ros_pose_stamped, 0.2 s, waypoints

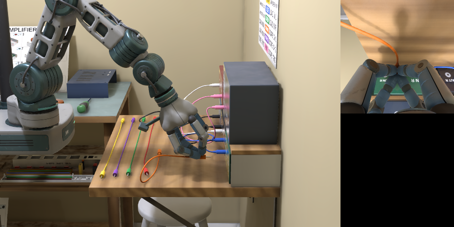R 588 -261 68, 50 -1 -87, 62 70 35, 3, tips 0 -14 154, 13 0 155, 0 8 152, -9 0 152. Base. Camera 567 -1697 604, -4 96 -29, 100 3 -2
pose: {position: {x: 0.5882, y: -0.2609, z: 0.0679}, orientation: {x: 0.377, y: 0.889, z: 0.096, w: 0.241}}
gripper: {position: 0.0032}
thumb: {thumb_x: 0.0000, thumb_y: -0.0138, thumb_z: 0.1544}
index: {index_x: 0.0129, index_y: 0.0000, index_z: 0.1546}
middle: {middle_x: 0.0000, middle_y: 0.0084, middle_z: 0.1522}
ring: {ring_x: -0.0088, ring_y: 0.0000, ring_z: 0.1522}
base: {forward: 0.0000, left: 0.0000, turn_left: 0.000}

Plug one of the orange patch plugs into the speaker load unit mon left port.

pose: {position: {x: 0.6160, y: -0.2560, z: 0.0479}, orientation: {x: 0.361, y: 0.896, z: 0.100, w: 0.239}}
gripper: {position: 0.0000}
thumb: {thumb_x: 0.0000, thumb_y: 0.0042, thumb_z: 0.1435}
index: {index_x: -0.0161, index_y: 0.0000, index_z: 0.1336}
middle: {middle_x: 0.0000, middle_y: -0.0146, middle_z: 0.1352}
ring: {ring_x: 0.0142, ring_y: 0.0000, ring_z: 0.1352}
base: {forward: 0.0005, left: 0.0000, turn_left: 0.000}
